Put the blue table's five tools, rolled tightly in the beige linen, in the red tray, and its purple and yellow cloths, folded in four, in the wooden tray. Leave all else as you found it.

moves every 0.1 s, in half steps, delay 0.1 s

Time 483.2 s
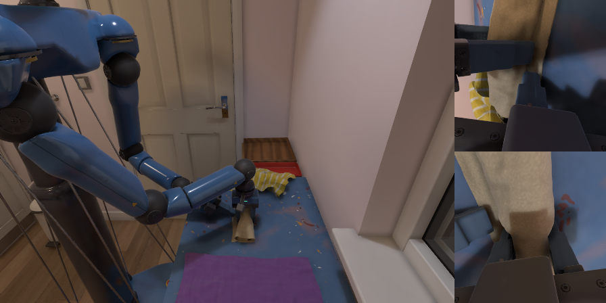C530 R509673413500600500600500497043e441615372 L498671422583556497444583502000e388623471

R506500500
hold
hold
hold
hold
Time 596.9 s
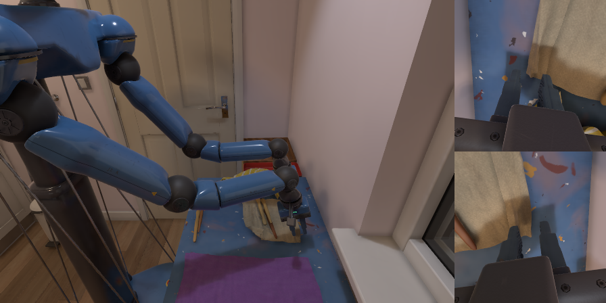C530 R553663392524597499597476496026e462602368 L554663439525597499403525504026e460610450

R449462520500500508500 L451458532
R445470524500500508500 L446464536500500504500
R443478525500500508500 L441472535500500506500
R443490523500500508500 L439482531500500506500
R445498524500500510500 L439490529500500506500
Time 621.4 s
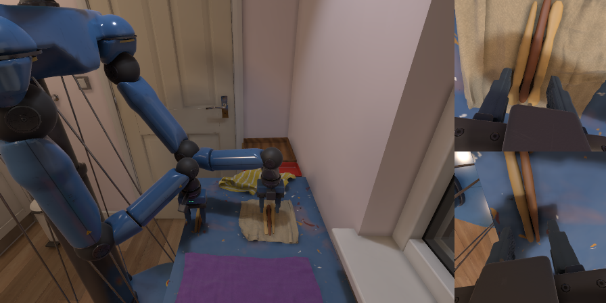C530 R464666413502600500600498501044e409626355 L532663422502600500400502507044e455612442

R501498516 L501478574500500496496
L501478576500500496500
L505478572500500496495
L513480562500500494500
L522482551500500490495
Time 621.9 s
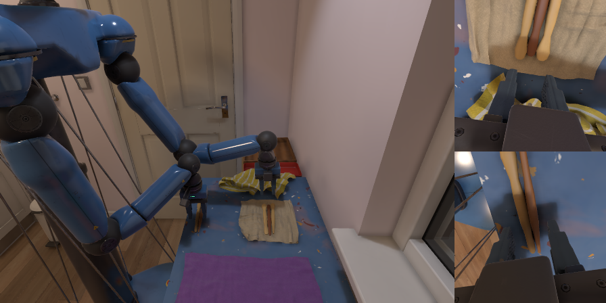C530 R463666413502600500600498501044e410626356 L534657440506600499400506508035e452614450

L534484545499500488500
L538486538500500490500
L525490521500500494500
L508496506
hold
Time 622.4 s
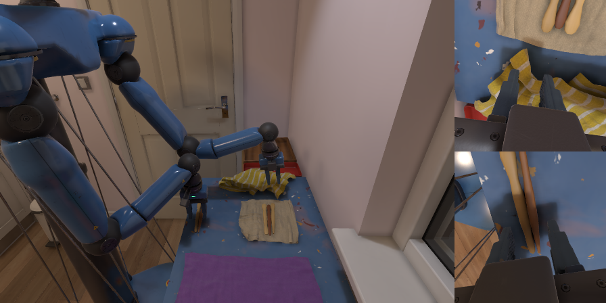C530 R464666413502600500600498501044e410626356 L541655448513599499401513507030e455613453

hold
hold
hold
R501510516500500502500
R499520530500500502497
R499520528500498502500
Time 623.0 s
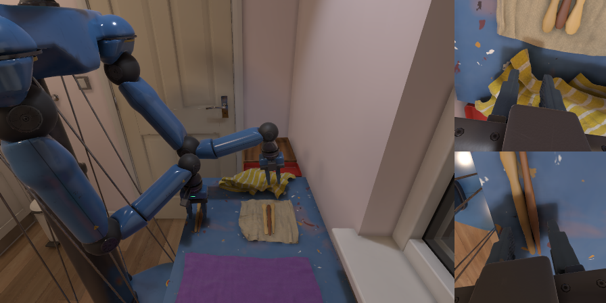C530 R464667416501600500600499501044e411626358 L541654448513599499401513507030e455613453

R499518520500498502500
R498516510
R500514502
R500510498
R500508498
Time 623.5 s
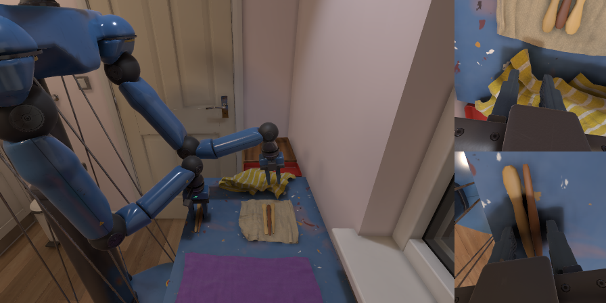C530 R464672419500600500600500502041e412625359 L541655448513599499401513507030e455613453

hold
hold
R498500500500500500497
hold
hold
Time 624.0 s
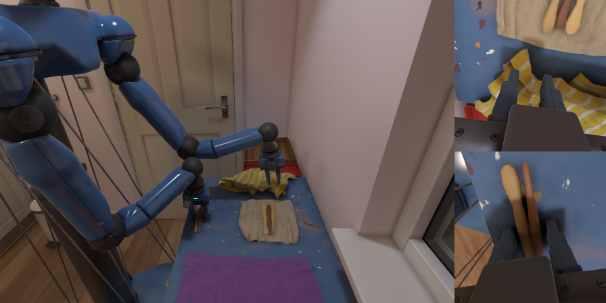C530 R463673419500600500600500502041e412625359 L541655448513599499401513507030e455613453

hold
R500498502500500500497
R500498502500500500497
R500500500
R500500498500500500497
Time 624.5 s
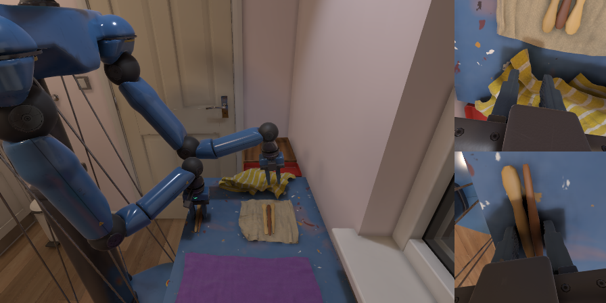C530 R464673419500600500600500502035e412625359 L541655448513599499401513507030e455613453

hold
R500500500
R500500500500500500497
hold
R500498500500500500497
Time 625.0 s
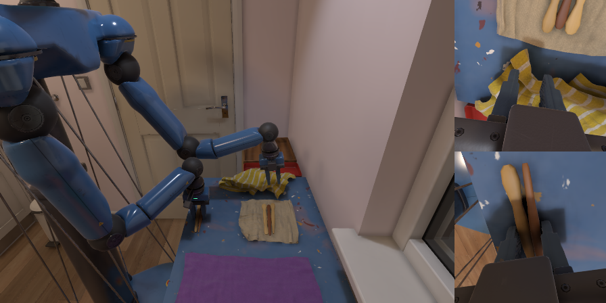C530 R464673419500600500600500502026e412625359 L541655448513599499401513507030e455613453

hold
R500500500500500500497
hold
R500500500500500500497
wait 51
L500500502
R500492500 L501494514
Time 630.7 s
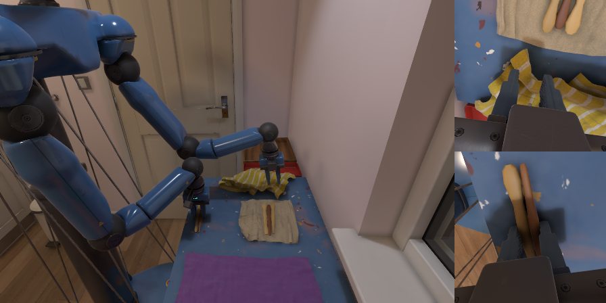C530 R464673419500600500600500502026e412625359 L541655448513599499401513507030e455613453

R500482500500502498500 L501490528
R502478500 L501488534
R506478500500500498500 L499488532
R520478499500502496500 L499492518
R536476496500504498500 L500498506
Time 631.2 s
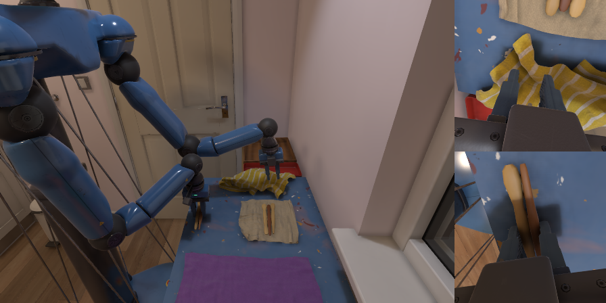C530 R465668419502600500600498501026e413625360 L541652455513599499401513507030e455613456

R560476493500504498500
R578476495500504498500
R582482494500506498500
R580488495
R574492495500504500500
